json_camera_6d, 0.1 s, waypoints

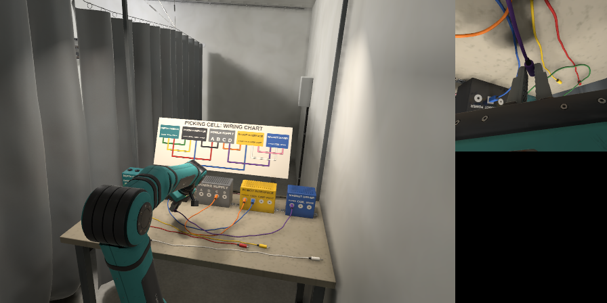R -234 246 1279, -44 72 53, -57 22 -79, 12. Base. Camera 721, 3 -95 -31
{"arm": {"position": [-0.234, 0.246, 1.279], "rotation": [0.687, 0.655, -0.314, -0.574, 0.225, -0.787], "gripper": 0.012}, "base": [0.000, 0.000, 0.000]}

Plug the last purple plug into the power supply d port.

{"arm": {"position": [-0.137, 0.228, 1.316], "rotation": [0.362, 0.728, -0.582, -0.899, 0.107, -0.425], "gripper": 0.000}, "base": [0.000, 0.000, 0.000]}
